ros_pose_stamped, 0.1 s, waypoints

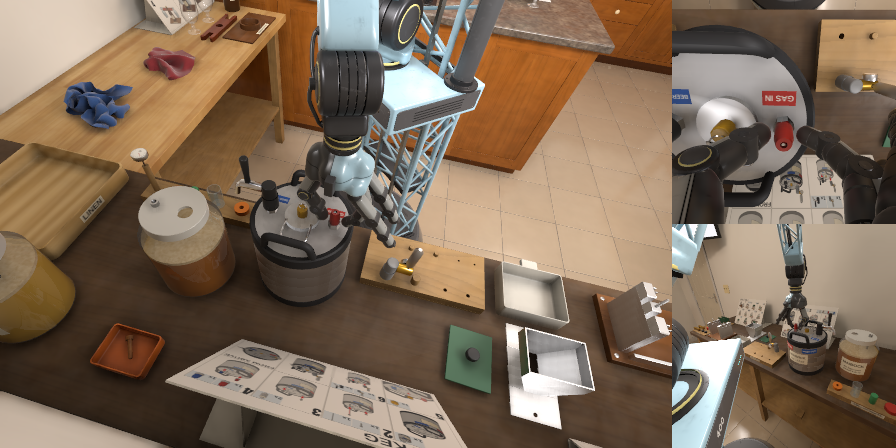R 432 422 241, 0 0 -100, -70 72 0, 27, tips 0 -27 175, 30 112 167, 0 24 178, -30 115 165. Base. Camera 665 782 763, -34 -51 -79, -88 47 7
pose: {position: {x: 0.4318, y: 0.4216, z: 0.2406}, orientation: {x: 0.377, y: -0.926, z: -0.002, w: 0.001}}
gripper: {position: 0.0272}
thumb: {thumb_x: 0.0000, thumb_y: -0.0266, thumb_z: 0.1754}
index: {index_x: 0.0303, index_y: 0.1121, index_z: 0.1670}
middle: {middle_x: 0.0000, middle_y: 0.0239, middle_z: 0.1777}
ring: {ring_x: -0.0303, ring_y: 0.1154, ring_z: 0.1649}
base: {forward: 0.0000, left: 0.0000, turn_left: 0.000}

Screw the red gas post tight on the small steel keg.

pose: {position: {x: 0.4322, y: 0.4213, z: 0.2410}, orientation: {x: 0.692, y: -0.721, z: -0.001, w: 0.002}}
gripper: {position: 0.0174}
thumb: {thumb_x: 0.0000, thumb_y: -0.0216, thumb_z: 0.1755}
index: {index_x: 0.0303, index_y: 0.1251, index_z: 0.1568}
middle: {middle_x: 0.0000, middle_y: 0.0205, middle_z: 0.1777}
ring: {ring_x: -0.0303, ring_y: 0.1248, ring_z: 0.1568}
base: {forward: 0.0007, left: 0.0001, turn_left: -0.001}
